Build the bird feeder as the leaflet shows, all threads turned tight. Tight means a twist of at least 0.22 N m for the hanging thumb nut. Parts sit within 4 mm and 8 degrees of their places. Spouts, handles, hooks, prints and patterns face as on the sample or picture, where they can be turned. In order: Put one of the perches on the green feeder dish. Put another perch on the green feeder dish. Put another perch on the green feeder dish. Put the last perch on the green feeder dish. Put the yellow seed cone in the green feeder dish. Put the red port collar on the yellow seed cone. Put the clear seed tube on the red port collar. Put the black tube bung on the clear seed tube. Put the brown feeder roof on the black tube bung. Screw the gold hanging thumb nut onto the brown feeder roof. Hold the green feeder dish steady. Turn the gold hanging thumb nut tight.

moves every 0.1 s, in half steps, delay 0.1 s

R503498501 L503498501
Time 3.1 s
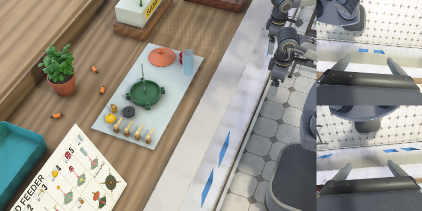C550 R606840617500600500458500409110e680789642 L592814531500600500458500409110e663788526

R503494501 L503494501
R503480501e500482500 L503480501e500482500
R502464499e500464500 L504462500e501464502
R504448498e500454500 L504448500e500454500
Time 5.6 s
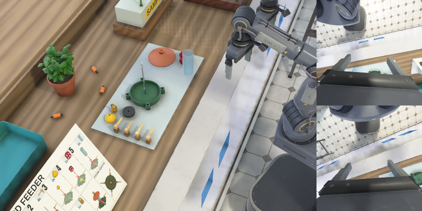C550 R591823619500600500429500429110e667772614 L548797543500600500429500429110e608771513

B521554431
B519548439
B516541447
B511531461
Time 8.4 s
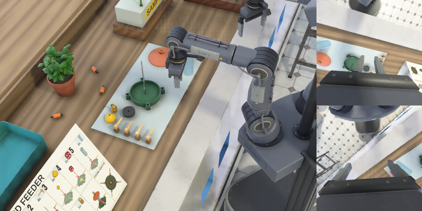C550 R581823624500600500414500450110e655773601 L497824546500600500482500402030e570771519

L466542475501462502500
L468540474501460502500
L467540472500460500500
L467542472500460500500
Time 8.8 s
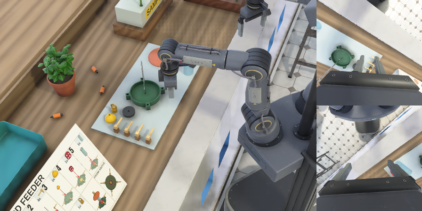C550 R581823624500600500414500449110e655773601 L490832542500600500506500400030e566771519

L466542475498462501500
L468542474498460501500
L466542475501460502500
L468542474501460502500
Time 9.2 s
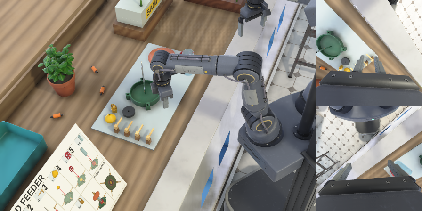C550 R580823624500600500414500450110e655773601 L483841536500600500534499406030e558773517

L469542476500462500500
L469542476500462500500
L469544476501460502500
L472544477499462503500
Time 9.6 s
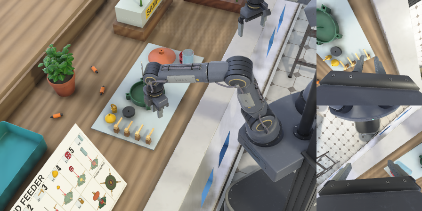C550 R580823624500600500414500450110e655772601 L474852531501600500562500422030e548777514

L472546477498462501500
L473548478500460500500e460522481
L474548480501460502500
L479552482501464502500
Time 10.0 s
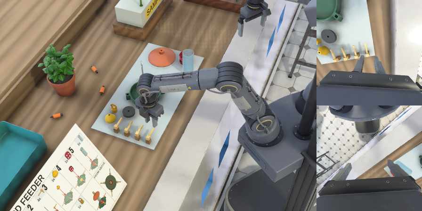C550 R580823624500600500414500449110e655772601 L469861527500600500579500439030e542780512

L484554486500468500500
L491550491500478500500
L497538495
L504520498
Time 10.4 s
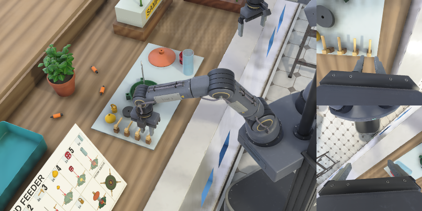C550 R580823624500600500414500450110e655772601 L464873524500600500591500459030e535784510

hold
hold
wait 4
L506496499
hold
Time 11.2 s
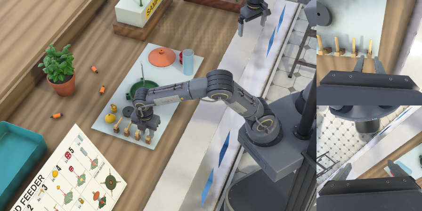C550 R580823624500600500414500450110e655772601 L464875524500600500591500459030e535784510

hold
hold
L500512500
L500526500
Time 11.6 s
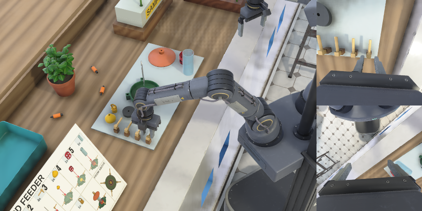C550 R581823624500600500414500450110e655772601 L465876524500600500591500459030e535785510

L502534499
L502530499
L502516499
hold
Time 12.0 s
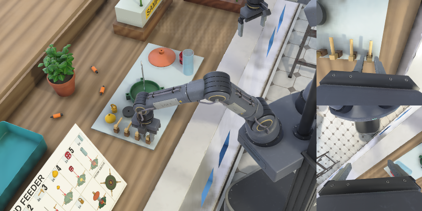C550 R580823624500600500414500450110e655772601 L464882524500600500591500459030e533786509

hold
L504498500500500500478
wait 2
L502498499
hold
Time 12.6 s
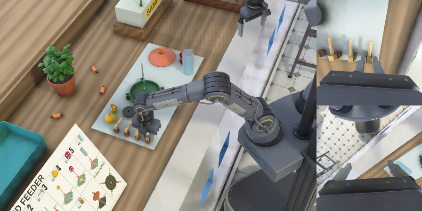C550 R580823624500600500414500450110e655772601 L465882524500600500591500459014e532786509

hold
L502496499
L502482499
L504466500
L503450501501502502500
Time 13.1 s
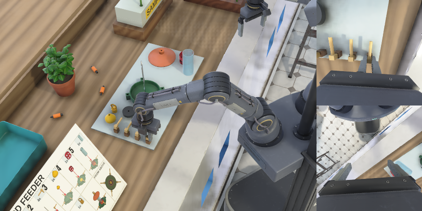C550 R580823624500600500414500450110e655772601 L464881523500600500591500459013e533786509

L503444501501506502500
L500448504500518500500
L498460510499530498500
L496472514500538500500
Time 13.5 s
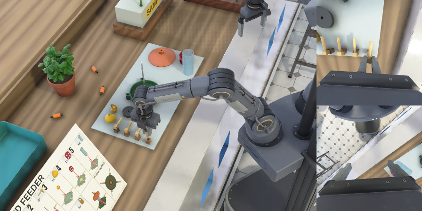C550 R581823624500600500414500450110e655772601 L464871524500600501589501454013e536783510

L497478515500540500500e496504493
L496482518500540500500
L496486518500540500500
L494486519500540500500
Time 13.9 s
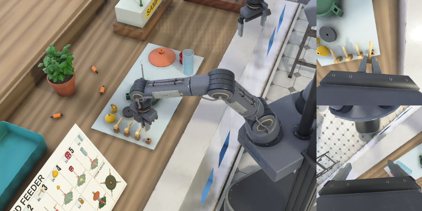C550 R580823624500600500414500450110e655772601 L463866527500600500573500431013e536784510

L495488521500542500500
L493488522500540500500
L495490521500540500500
L495492521500540500500
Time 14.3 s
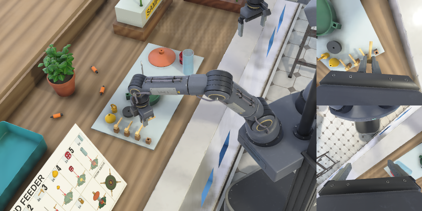C550 R580823624500600500414500450110e655772601 L461864532501600500547500412013e533786510

L493492522501542502500
L493492522500540500500
L493492522500540500500
L493494522500540500500
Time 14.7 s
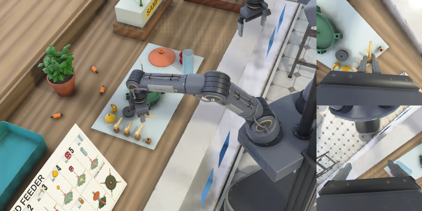C550 R581823624500600500414500450110e655772601 L459863537501600500519500402013e530787510

L494494523500540500500
L495494521500540500500e482516496
L493494522500542500500
L493496522500542500500
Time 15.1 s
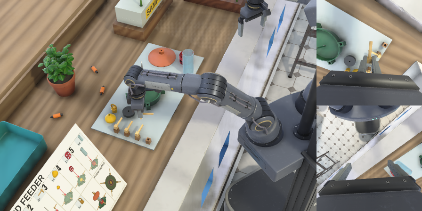C550 R580823624500600500414500450110e655772601 L458862541501600500493500400013e528789510

L494496523500540500500
L494496523501540502500
L493496522500540500500
L493496522500540500500
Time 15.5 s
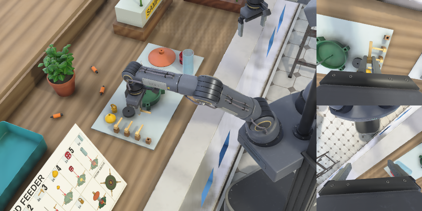C550 R580823624500600500414500449110e655772601 L455861546501600500461500408013e524793511

L493496522500540500500
L494498523500540500500
L494498523500540500500
L493498522500540500500
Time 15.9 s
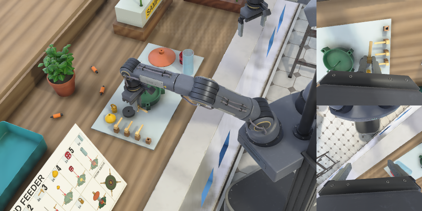C550 R580823624500600500414500449110e655772601 L453861551501600499436500423013e520796513

L493496522500540500500e481520503
L493496522500540500500
L493498522500542500500
L495498521500540500500
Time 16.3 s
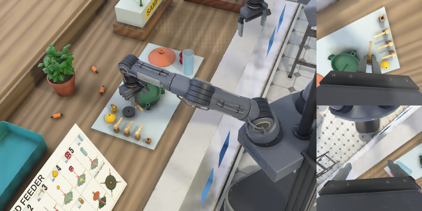C550 R580823624500600500414500450110e655772601 L451861556501600499417500444013e516799514

L494498523501540502500
L493498522501540502500
L494500523498542501500
L493498522498540501500
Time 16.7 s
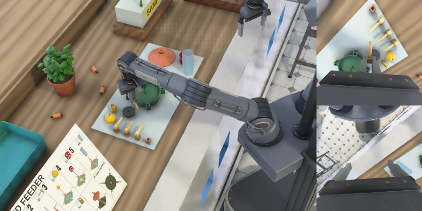C550 R581823624500600500414500450110e655772601 L450861560500600499405500467013e514801516

L494498523500540500500
L493498522500540500500
L493500522500540500500
L493500522500542500500
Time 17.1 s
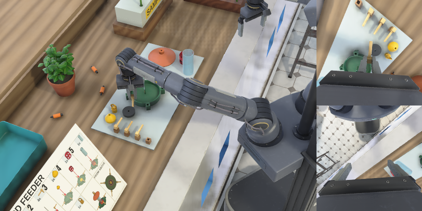C550 R580823624500600500414500450110e655772601 L448861565500600498400500500013e510805520

L494500523501542502500e484520513
L494500523501540502500
L493500522500538500500
L493500522498540501500
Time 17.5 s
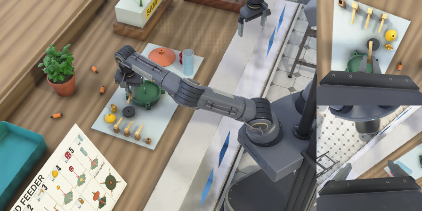C550 R580823624500600500414500450110e655773601 L446862570499600498403500525013e508808522

L493500522498540501500
L496500522500542500500
L493502522500540500500
L493502522501542502500
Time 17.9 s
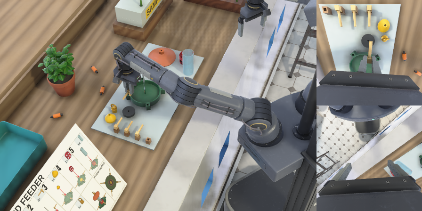C550 R580823624500600500414500450110e655773601 L444862574499600498415500552013e506811527

L493504522501540502500
L493502522501540502500
L493504522500540500500
L495506521498540501500
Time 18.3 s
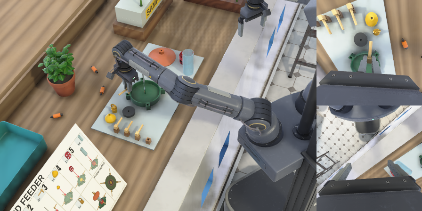C550 R580823624500600500414500450110e655773601 L442863580498600499437500577013e504815533

L495506521498540501500
L495508521500542500500
L494510519501540502500
L496518518501538502500e487524514
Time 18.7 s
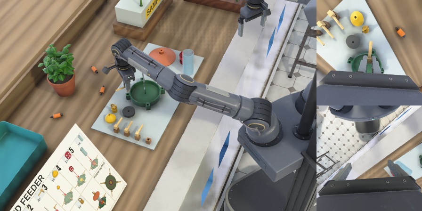C550 R580823624500600500414500450110e655773601 L440865584498600499461500592013e503818537

L496524518500536500500
L497530511500522500500
L500528504501510502500
L504518500
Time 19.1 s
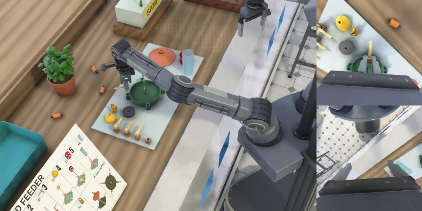C550 R580823624500600500414500450110e655772601 L439871587497600499481500598013e501822538

hold
hold
hold
L504500498499500498500
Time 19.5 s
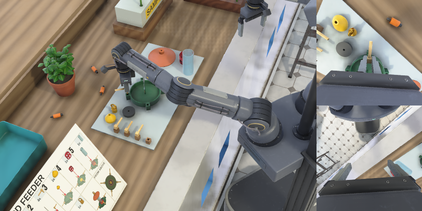C550 R581823624500600500414500450110e655772601 L439873587497600500482500598013e501822537

L504504498
L504508498
L504512500
L504516498
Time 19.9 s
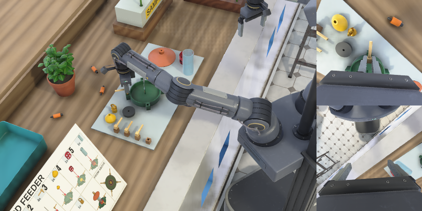C550 R580823624500600500414500450110e655772601 L439875587498600499482500598013e500823538

L502518499
L502522499
L504526500
L504526500
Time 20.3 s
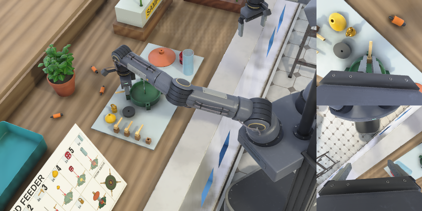C550 R581823624500600500414500449110e655772601 L439878587498600499482500598013e500824537

L502522499
L502514499
hold
L504506500
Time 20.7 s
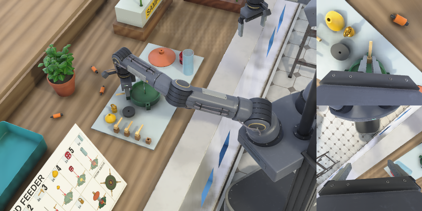C550 R581823624500600500414500449110e655772601 L439880587498600499482500598013e500825536

hold
hold
L504502500
L503500501499500498517
hold
